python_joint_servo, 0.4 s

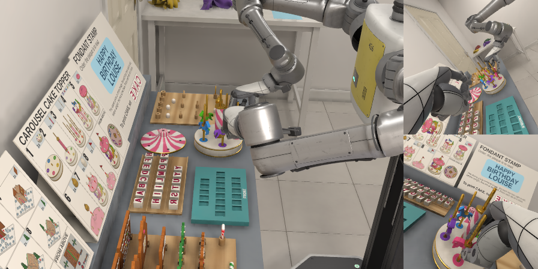R joints 86 44 -95 140 -152 91 -50, 471 -68 992, 24 19 -95, 97 -9 22, 6, tips 16 34 135, 17 64 136, 7 48 71, -11 45 64. L joints 89 101 -111 115 -12 42 82, 489 300 1138, 9 -33 -94, -25 91 -34, 0, tips 27 -85 102, 31 -119 131, 5 -44 70, -10 -41 63. Torso joints 788. Base. Camera 560 1314 1768, 1 -86 -51, -100 -3 3
right.servo_j([1.509, 0.773, -1.660, 2.437, -2.662, 1.595, -0.881])
right.gripper.move(0.006)
right.move_thumb(0.016, 0.034, 0.135)
right.move_index(0.017, 0.064, 0.136)
right.move_middle(0.007, 0.048, 0.071)
right.move_ring(-0.011, 0.045, 0.064)
left.servo_j([1.550, 1.766, -1.942, 2.002, -0.211, 0.730, 1.434])
left.gripper.move(0.000)
left.move_thumb(0.027, -0.085, 0.102)
left.move_index(0.031, -0.119, 0.131)
left.move_middle(0.005, -0.044, 0.070)
left.move_ring(-0.010, -0.041, 0.063)
torso.move(0.788)
base.move(0.000, 0.000, 0.000)

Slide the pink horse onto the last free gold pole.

right.servo_j([1.507, 0.771, -1.661, 2.437, -2.663, 1.597, -0.881])
right.gripper.move(0.014)
right.move_thumb(0.015, 0.028, 0.134)
right.move_index(0.016, 0.070, 0.136)
right.move_middle(0.007, 0.048, 0.073)
right.move_ring(-0.011, 0.044, 0.068)
left.move_middle(0.005, -0.043, 0.070)
